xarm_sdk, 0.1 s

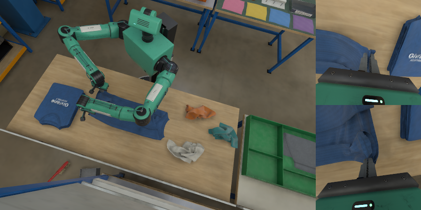R 489 -43 967, 5 -8 -100, 49 -86 10, 2. L 658 50 971, 6 -9 -99, 50 -86 11, 7. Base. Camera 636 612 2123, -31 -22 -93, -72 69 8
right.set_servo_cartesian([489.2, -43.3, 967.2, 174.4, -0.1, 29.8])
right.set_gripper_position(19)
left.set_servo_cartesian([657.8, 50.5, 970.9, 173.7, -0.5, 30.0])
left.set_gripper_position(55)
base.move(0.0, 0.0, 0.0)

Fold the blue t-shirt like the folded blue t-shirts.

right.set_servo_cartesian([476.9, -20.7, 996.3, 172.9, 0.0, 29.8])
right.set_gripper_position(39)
left.set_servo_cartesian([645.0, 72.7, 1000.2, 172.3, -0.4, 30.0])
left.set_gripper_position(42)
base.move(0.0, 0.1, 0.0)
